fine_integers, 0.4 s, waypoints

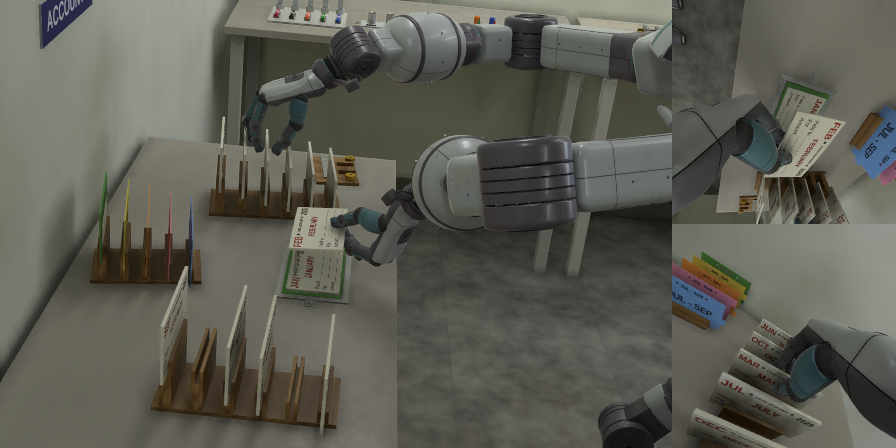R 874 -327 138, 21 3 -98, 97 11 21, 15, tips 22 40 153, 33 76 154, 9 76 154. L 714 -54 91, 77 -61 -18, 18 -8 98, 0, tips 21 -47 153, 30 -65 155, 6 -66 154. Base. Camera 710 1671 907, 1 -91 -42, -100 -5 8
87424,-32681,13783,19942,22370,2503,1547,2159,3999,15321,3349,7579,15444,912,7593,15449,71418,-5378,9128,15973,8262,6201,0,2124,-4695,15286,2962,-6493,15483,615,-6649,15354,0,0,0

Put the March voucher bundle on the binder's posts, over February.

87460,-32583,13213,19954,22393,2375,1538,2175,4006,15322,3399,7650,15447,961,7572,15453,71508,-5328,8048,16033,8257,6171,0,2640,-8316,13585,2847,-3885,14186,674,-5557,14767,-3,14,-2
